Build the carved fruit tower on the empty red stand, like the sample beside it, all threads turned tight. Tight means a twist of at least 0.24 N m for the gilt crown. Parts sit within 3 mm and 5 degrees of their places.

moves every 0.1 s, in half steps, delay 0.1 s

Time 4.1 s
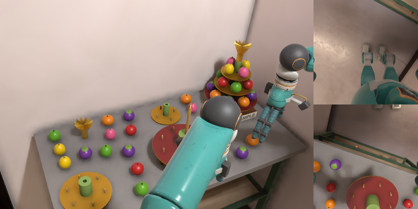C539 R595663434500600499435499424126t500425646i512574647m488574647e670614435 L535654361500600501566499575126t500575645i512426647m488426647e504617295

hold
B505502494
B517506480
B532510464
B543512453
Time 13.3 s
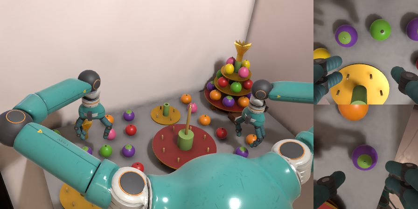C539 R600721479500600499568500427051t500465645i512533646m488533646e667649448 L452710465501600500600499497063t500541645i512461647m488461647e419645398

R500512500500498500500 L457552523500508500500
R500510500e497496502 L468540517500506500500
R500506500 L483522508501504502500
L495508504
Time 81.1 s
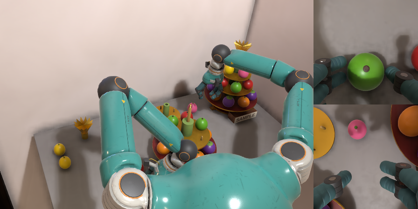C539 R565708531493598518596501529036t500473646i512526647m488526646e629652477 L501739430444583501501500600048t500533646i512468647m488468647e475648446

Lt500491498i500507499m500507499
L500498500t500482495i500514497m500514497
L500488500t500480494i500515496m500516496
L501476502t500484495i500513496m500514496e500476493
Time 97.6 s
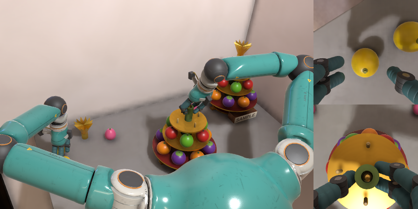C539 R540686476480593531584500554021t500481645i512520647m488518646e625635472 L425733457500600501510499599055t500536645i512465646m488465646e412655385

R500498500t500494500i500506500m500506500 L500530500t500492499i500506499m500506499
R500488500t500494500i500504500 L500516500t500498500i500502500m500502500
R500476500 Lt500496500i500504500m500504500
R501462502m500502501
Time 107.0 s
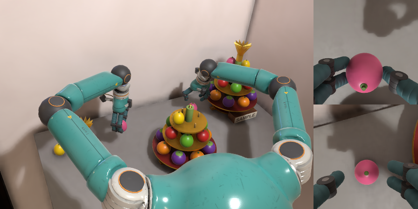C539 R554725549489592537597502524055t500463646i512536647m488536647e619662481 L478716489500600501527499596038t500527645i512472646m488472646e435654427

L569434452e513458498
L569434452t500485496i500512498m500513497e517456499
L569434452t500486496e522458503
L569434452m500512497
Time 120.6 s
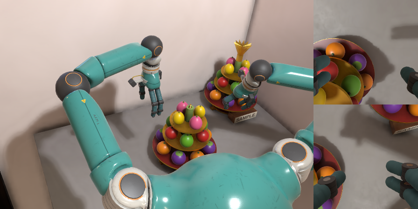C539 R586693496490592537597501524052t500465646i512534647m488534647e663644451 L500686484501600501452500588092t500555646i512446647m488446646e449635430

L404544523
L406544521
L403544521
L403544521
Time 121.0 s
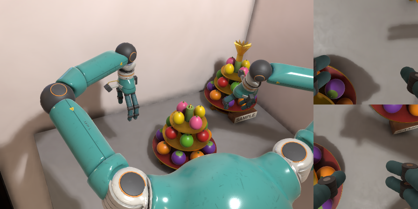C539 R586693496490592537597501524052t500465646i512534647m488534647e663644451 L479696489501600501452500588092t500555646i512446647m488446646e439642426

L404546523
L404546523
L406544521
L406542521
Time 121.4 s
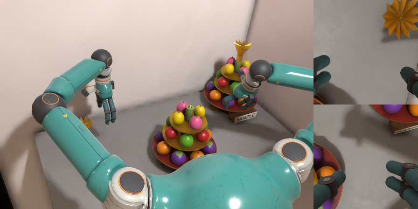C539 R586693496490592537597501524052t500465646i512534647m488534647e663644451 L457706494501600501452500587092t500555646i512446647m488446646e433649423

L410542521
L422536517
L441528512
L470514507
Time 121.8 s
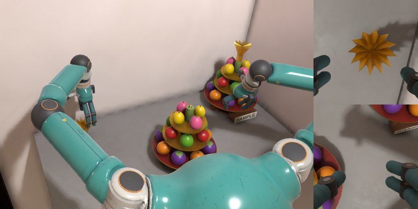C539 R586693496490592537597501524052t500465646i512534647m488534647e663644451 L439715498501600501451500587092t500555646i512446647m488446646e431655423

L492504503
hold
hold
L500528500e500502500
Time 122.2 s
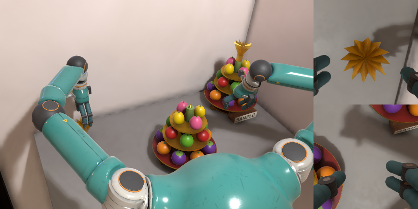C539 R586693496490592537597501524052t500465646i512534647m488534647e663644451 L437716499500600501452499587092t500555646i512446647m488446646e432656423

L500558500t500495500i500504500m500505501e497520500
L500570500t500487500i500511500m500513501e498530504
L500566500i500512500m500512500
L502554499i500512500m500511500
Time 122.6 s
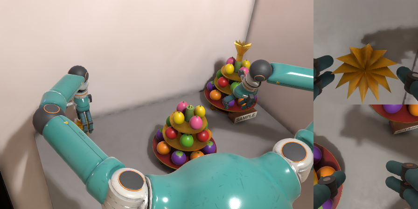C539 R586693496490592537597501524052t500465646i512534647m488534647e663644451 L437728499500600501451499587076t500547646i512453647m488454647e431660424

L502538499i500512500m500511500
L500518500t500497500i500512500m500512500
Lt500495500i500512500m500512500
Lt500489500i500512500m500513500
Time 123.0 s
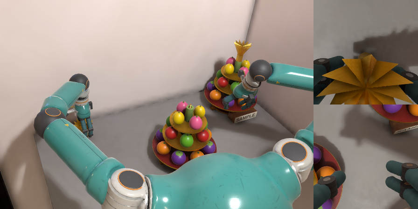C539 R586694496490592537597501524052t500465646i512534647m488534647e663644451 L437735499500600501451499587057t500541646i512467647m488467647e431664424

Lt500488500i500513500m500513500
Lt500487500i500506500m500506500
Lt500487499i500506499m500505499
Lt500493498i500505498m500506498
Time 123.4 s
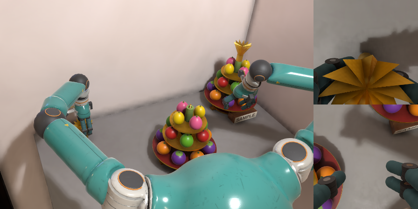C539 R586693496490592537597501524052t500465646i512534647m488534647e663644451 L437735499500600501451499587031t500527646i512479647m488479647e431664424

Lt500484493i500515494m500516494
Lt500474488i500523491m500524491
Lt500473487i500523491m500523490
hold
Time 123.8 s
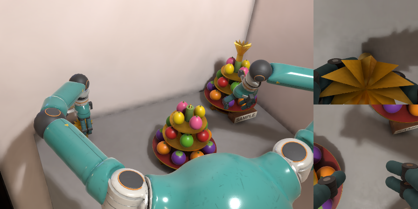C539 R586693496490592537597501524052t500465646i512534647m488534647e663644451 L437735499500600501451499587022t500522644i512484645m488484645e431664424

Lm500521491
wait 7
L500498500
L500488500
L503474500
L512460499500498500500
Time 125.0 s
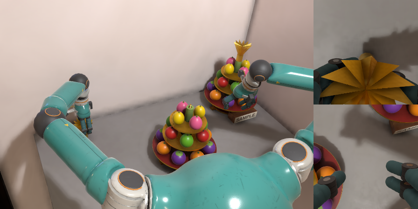C539 R586694496490592537597501524052t500465646i512534647m488534647e663644451 L437734499500600501451499587021t500522644i512484645m488484645e431663424

L525452496500496500500
L546446490500494500500
L563444487500492500500
L577440486500490500500
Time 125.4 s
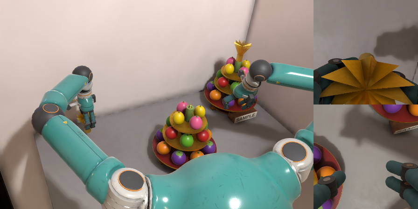C539 R586693496490592537597501524052t500465646i512534647m488534647e663644451 L442724498500600501449499586021t500522644i512484645m488484645e431658423

L583440484499490498500
L588440483499490498500
L589442485499490498500
L588442483498490501500e527460512
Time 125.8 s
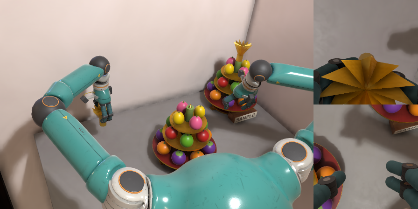C539 R586693496490592537597501524052t500465646i512534647m488534647e663644451 L460711494500600501443499582021t500522644i512484645m488484645e433651423

L588442483498488501500
L588442483499488498500
L589442485499490498500
L588444483500490500500
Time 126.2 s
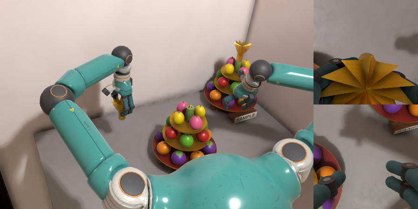C539 R586693496490592537597501524052t500465646i512534647m488534647e663644451 L480698490500600501436499577021t500522644i512484645m488484645e439643426

L588442483500490500500
L588442483499490498500
L588444483499490498500
L588442483500490500500
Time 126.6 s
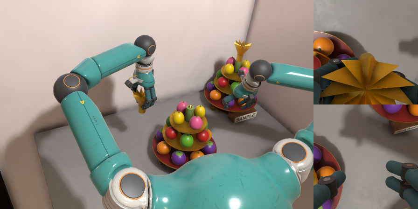C539 R586693496490592537597501524052t500465646i512534647m488534647e663644451 L499685486500600500430500572021t500522644i512484645m488484645e449636431

L588442483500490500500
L589442485500490500500
L588442483500490500500
L588444483500490500500e572462503
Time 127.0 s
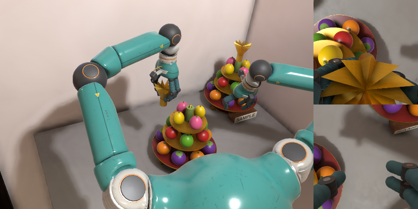C539 R586693496490592537597501524052t500465646i512534647m488534647e663644451 L519672482500600500425500566021t500522644i512484645m488484645e463628434

L583446484500490500500
L569454488500492500500
L551466491500494497500
L528482494500496497500
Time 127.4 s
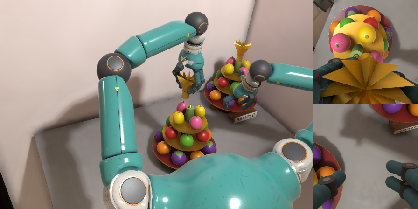C539 R586693496490592537597501524052t500465646i512534647m488534647e663644451 L537661478500600500420500560021t500522644i512484645m488484645e479621435

L509494498500498500500
hold
hold
L500520500
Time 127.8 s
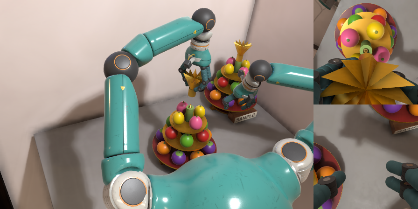C539 R586694496490592537597501524052t500465646i512534647m488534647e663644451 L540658477500600500419500559021t500522644i512484645m488484645e482620434

L502538499
L500540500
L500532500
L500524500
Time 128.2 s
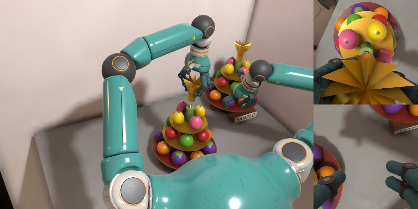C539 R586694496490592537597501524052t500465646i512534647m488534647e663644451 L541665477500600500419500559021t500522644i512484645m488484645e480622436

L500516500
L500512500
L500514500
L500514500
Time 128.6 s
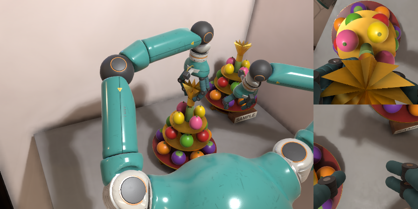C539 R586693496490592537597501524052t500465646i512534647m488534647e663644451 L541669477500600500419500559021t500522644i512484645m488484645e479624436

L500512500
hold
L500502500
hold
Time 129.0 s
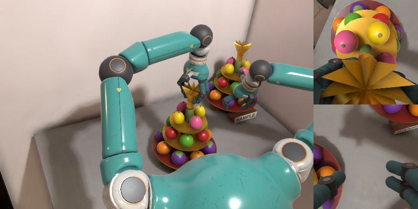C539 R586693496490592537597501524052t500465646i512534647m488534647e663644451 L541671477501600500419501559021t500522644i512484645m488484645e478625437

hold
L500500500
L498500501501506502500
L498500501501544502500
L500500500501586502500
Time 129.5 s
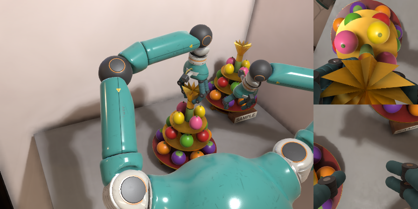C539 R586693496490592537597501524052t500465646i512534647m488534647e663644451 L541671477501600500423501564021t500522643i512484645m488484645e478625437

L500500500501604502500
L498500501501608502500
L498500501501610502500
L498500501503608500500
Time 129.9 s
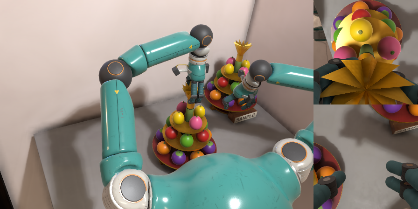C539 R586693496490592537597501524052t500465646i512534647m488534647e663644451 L541671477500600500490500600021t500522643i512484645m488484645e478629439

L500500503503608500500
L501500502503608500500e499512506
L501500502502608499500e498496497
L501500502502608499500
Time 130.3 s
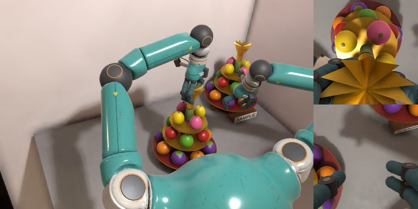C539 R586693496490592537597501524052t500465646i512534647m488534647e663644451 L540672477500600500566500575021t500522643i512484645m488484645e478633441

L501500502502608499500e498502501
L501500502502608499500e499494498
L501500502502608499500
L501500502500608500500e496502498
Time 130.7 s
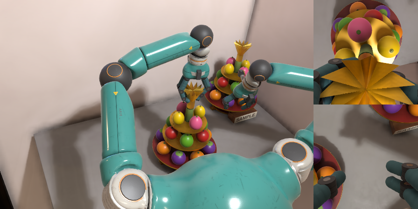C539 R586693496490592537597501524052t500465646i512534647m488534647e663644451 L540672477499600501600500503021t500522643i512484645m488484645e478632441

L501500502499610498500e498496497
L501500502499610498500
L501500502499608498500e499498498
L501500502499608498500
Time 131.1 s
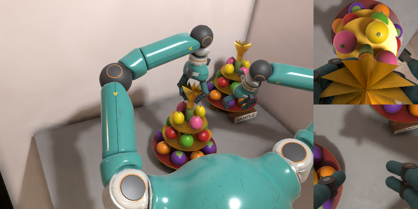C539 R586693496490592537597501524052t500465646i512534647m488534647e663644451 L540672477499600501570501429021t500522643i512484645m488484645e478633441

L503500500499608498500e497502500
L503500500497608500500e499494496
L502500499498608501500
L502500499497608500500t500481493i500516494m500516494
